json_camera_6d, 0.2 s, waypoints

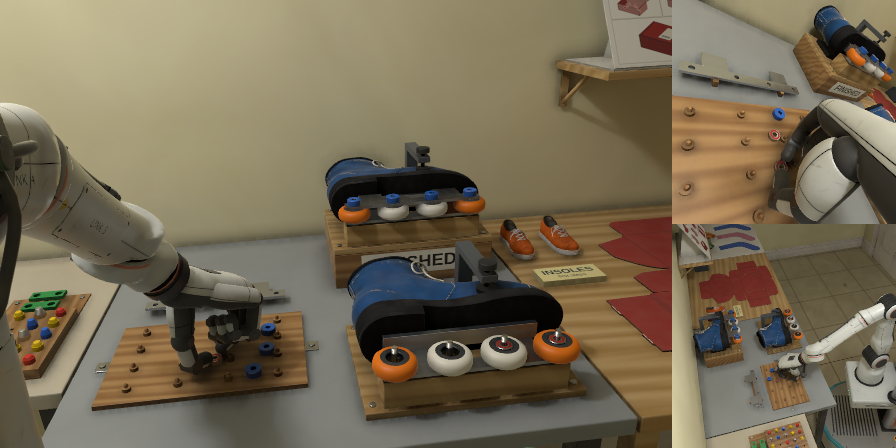R -180 207 853, 5 92 38, 55 -34 76, 4, tips 24 47 155, 26 82 157, 9 61 94, -14 58 84, -30 58 76. Base. Camera 516, -5 -92 -38
{"arm": {"position": [-0.180, 0.207, 0.853], "rotation": [-0.834, -0.171, 0.524, 0.549, -0.344, 0.762], "gripper": 0.004, "thumb": [0.024, 0.047, 0.155], "index": [0.026, 0.082, 0.157], "middle": [0.009, 0.061, 0.094], "ring": [-0.014, 0.058, 0.084], "little": [-0.030, 0.058, 0.076]}, "base": [0.000, 0.000, 0.000]}

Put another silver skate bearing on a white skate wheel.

{"arm": {"position": [-0.181, 0.202, 0.851], "rotation": [-0.834, -0.171, 0.524, 0.549, -0.344, 0.762], "gripper": 0.001, "thumb": [0.025, 0.057, 0.151], "index": [0.028, 0.072, 0.152], "middle": [0.009, 0.062, 0.090], "ring": [-0.015, 0.059, 0.080], "little": [-0.030, 0.059, 0.073]}, "base": [0.000, 0.001, 0.000]}
